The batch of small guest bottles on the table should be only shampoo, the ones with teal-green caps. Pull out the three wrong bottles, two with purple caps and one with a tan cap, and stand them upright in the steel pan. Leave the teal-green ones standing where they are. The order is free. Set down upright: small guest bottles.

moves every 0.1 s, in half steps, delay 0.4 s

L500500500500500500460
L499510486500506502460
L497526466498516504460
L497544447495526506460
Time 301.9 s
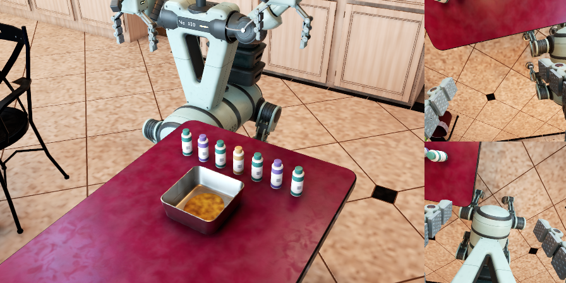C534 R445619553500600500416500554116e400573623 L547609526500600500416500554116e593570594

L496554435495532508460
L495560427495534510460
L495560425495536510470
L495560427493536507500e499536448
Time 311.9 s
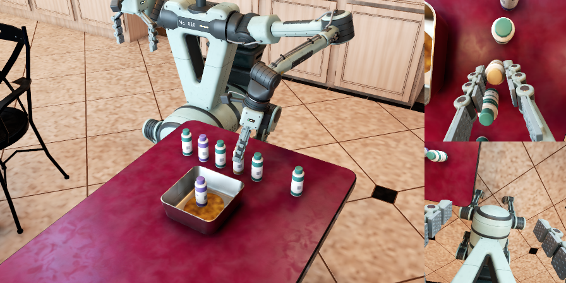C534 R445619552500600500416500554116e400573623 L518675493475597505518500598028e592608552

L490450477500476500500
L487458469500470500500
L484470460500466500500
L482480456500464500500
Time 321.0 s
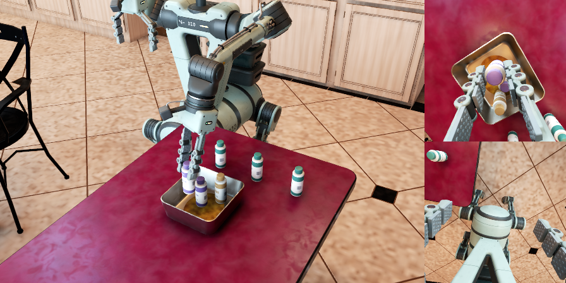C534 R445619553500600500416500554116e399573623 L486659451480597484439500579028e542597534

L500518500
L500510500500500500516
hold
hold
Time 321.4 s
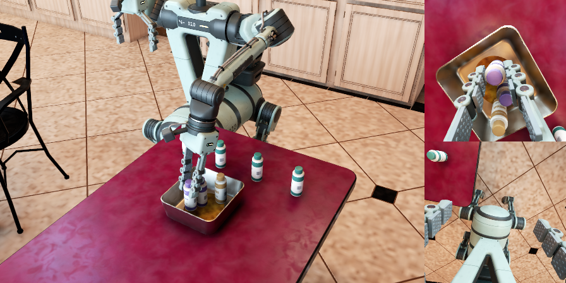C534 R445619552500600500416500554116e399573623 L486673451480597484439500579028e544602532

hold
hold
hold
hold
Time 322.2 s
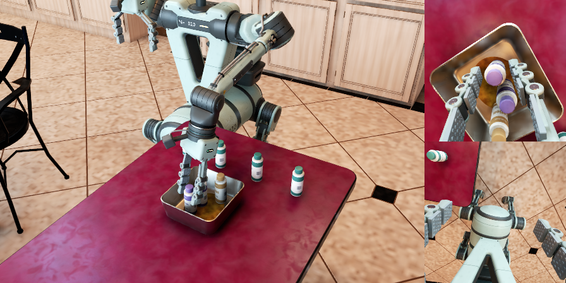C534 R445619552500600500416500554116e399573623 L486675451480597484439500579044e544602532

L502420504
L513418515
L525426530
L540440546
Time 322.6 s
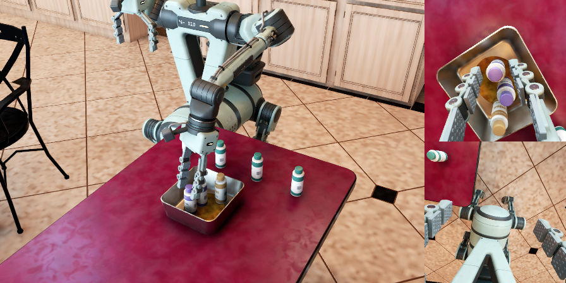C534 R445619552500600500416500554116e399573623 L486666452479597484439500579044e544599533

L543454552
L536468544
L525480530
L513492515
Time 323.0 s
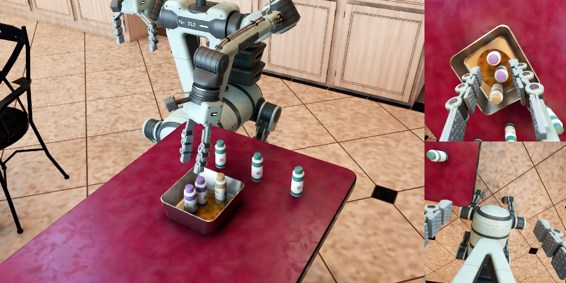C534 R445619552500600500416500554116e399573623 L491650458480597484439500579044e552591538

hold
hold
L500500500
hold
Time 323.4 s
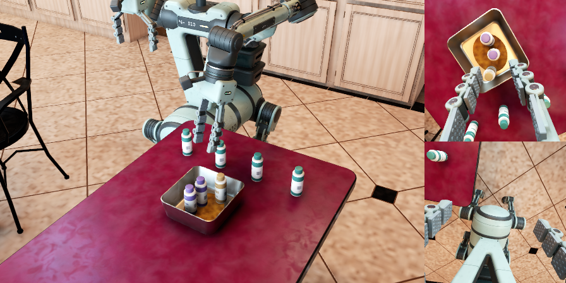C534 R445619553500600500416500554116e399573623 L497645465479596484439500579044e561588542

hold
hold
hold
hold
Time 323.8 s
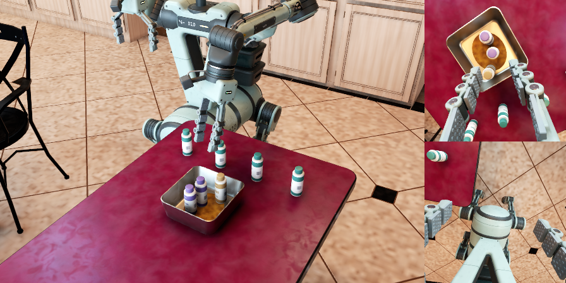C534 R445619552500600500416500554116e399573623 L497645465480597484439500579044e561588542

hold
hold
hold
hold
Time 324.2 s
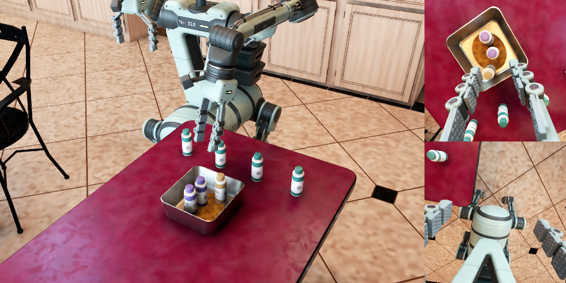C534 R445619552500600500416500554116e399573623 L497645465480597484439500579044e561588542

hold
hold
hold
hold
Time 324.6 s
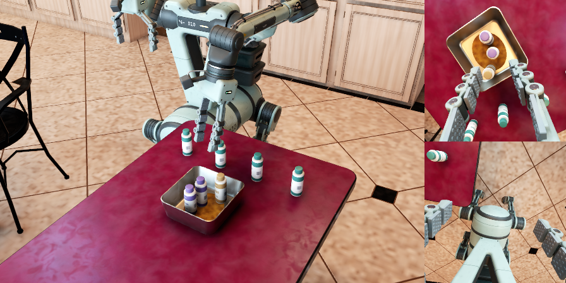C534 R445619552500600500416500554116e399573623 L497645465480597484439500579044e561588542

done
